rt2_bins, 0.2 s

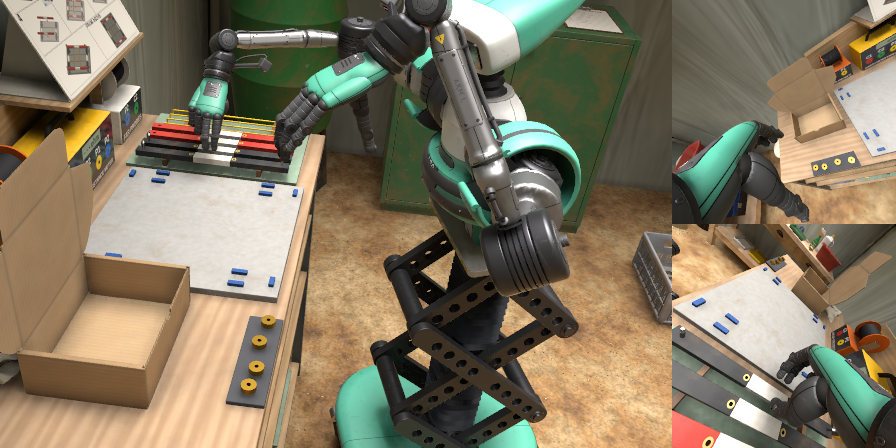R 541 -321 942, 6 -3 -100, 28 96 -1, 28, tips 15 25 124, 23 68 125, 6 69 125, -10 40 66, -21 39 59. L 412 323 1268, 0 0 -100, -100 0 0, 96, tips 15 12 123, 21 -106 124, 4 -106 125, -13 -107 122, -28 -104 102. Base. Camera 589 1151 1701, -20 -81 -55, -98 18 9

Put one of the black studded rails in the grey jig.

0 128 129 121 133 139 135 179 128 128 128 128 128 128 128 128 128 128 128 128 128 128 128 128 128 128 128 128 128 0 128 128 128 128 128 128 128 128 128 128 128 128 128 128 128 128 128 128
